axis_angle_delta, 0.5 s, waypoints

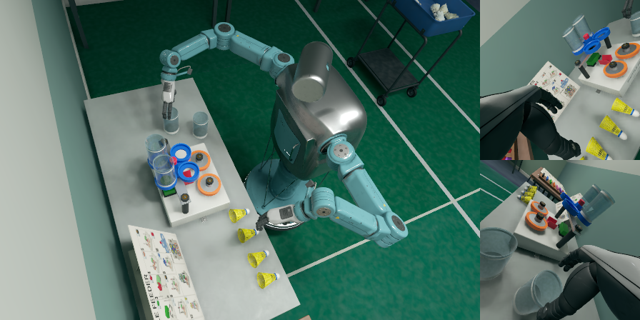R 584 -325 158, 1 0 -100, 50 87 0, 85, tips 15 -3 124, 21 97 126, 4 97 125. L 438 369 301, 0 0 -100, -97 26 0, 71, tips 15 -4 125, 21 -90 126, 4 -90 125. Base. Camera 821 619 1330, -31 -43 -85, -91 40 13

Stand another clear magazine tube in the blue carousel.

right position: 0.1 0.2 -1.8; rotation: -0.15 0.98 0.14 0.7; gripper: 8.6; thumb: -0.1 -0.1 0.0; index: 0.0 0.0 0.0; middle: 0.0 0.0 0.0
left gripper: 7.0; thumb: 0.0 0.0 0.0; index: 0.0 0.1 0.0; middle: 0.0 0.1 0.0
base: 0.0 0.0 0.0
